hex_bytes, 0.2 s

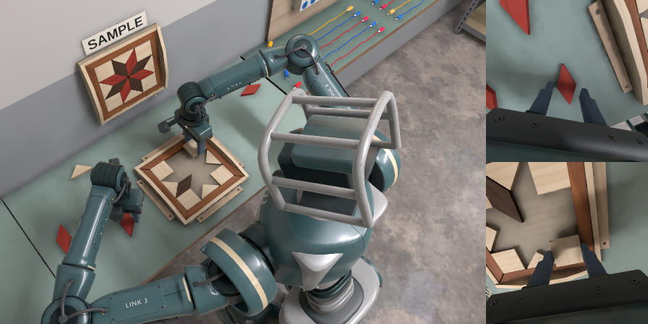R -78 1011 704, 0 100 0, -68 0 74, 48. L -243 1014 466, 0 100 0, 100 0 -4, 46. Base. Camera 1051, 5 84 54, 100 -6 0

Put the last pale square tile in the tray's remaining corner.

7FE7FD83E7F8812800A2A7FE80A87B800800800953800800800
